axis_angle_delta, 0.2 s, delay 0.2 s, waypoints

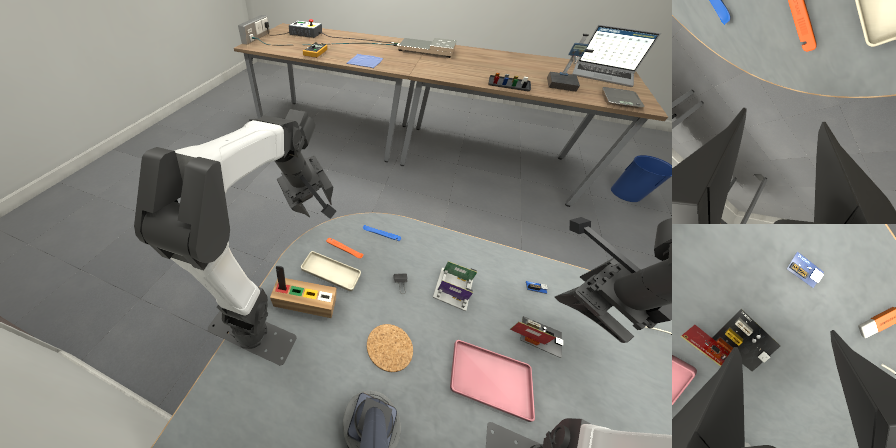R 363 -301 128, 22 3 -98, 80 -58 16, 75. L 368 272 126, 38 -7 -92, -68 66 -33, 61. Camera -88 31 643, 61 26 -75, 39 -92 0

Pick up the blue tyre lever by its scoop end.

left position: 2.9 -3.7 -1.5; rotation: -0.42 0.51 0.75 16.0; gripper: 5.3
